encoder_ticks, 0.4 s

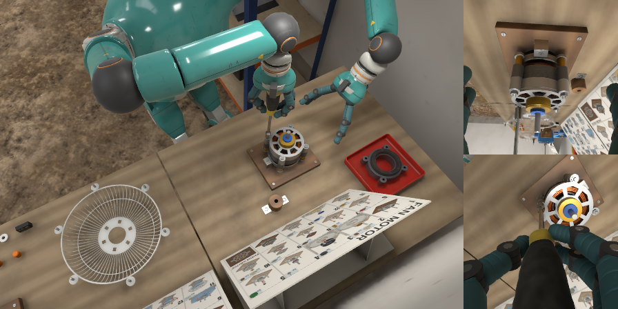R joints 145 51 -90 96 122 -88 34, 456 -33 246, 1 0 -100, 77 64 1, 15, tips 0 -16 145, 12 15 145, -12 16 146. L joints 119 70 -90 92 -45 65 23, 527 108 134, -13 -56 -82, 97 -24 1, 126, tips 0 75 146, 12 -74 147, -12 -74 147. Torso joints 387. Base. Camera 762 -419 930, -36 30 -88, 68 73 -3
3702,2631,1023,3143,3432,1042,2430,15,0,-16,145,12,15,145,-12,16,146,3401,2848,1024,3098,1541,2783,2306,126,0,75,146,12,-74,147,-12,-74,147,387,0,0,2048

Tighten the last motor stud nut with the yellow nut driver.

3781,2630,918,3154,3492,1102,3020,0,0,5,135,12,-3,137,-12,-2,138,3401,2849,1024,3099,1541,2783,2306,126,0,76,146,12,-73,146,-12,-73,147,387,0,0,2048
